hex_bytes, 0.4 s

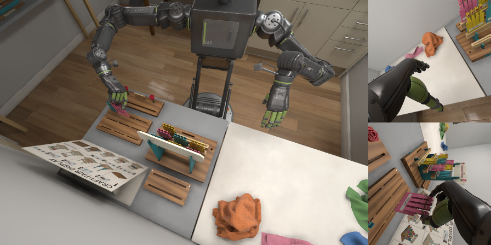R -346 671 457, -25 77 -59, 93 1 -38, 32, tips 15 15 124, 15 79 125, 7 45 63, -10 42 56, -22 42 51. L 323 640 375, 0 100 0, 21 0 98, 96, tips 15 12 123, 21 -106 124, 4 -106 125, -13 -107 122, -28 -104 102. Base. Camera 876, -3 88 47, 100 3 0

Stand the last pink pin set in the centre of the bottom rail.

7DFC90699800800800D348008008008008008008008008008008008008008008007FE7FC802800800800000800800800800800800800800800800800800800800800800800800
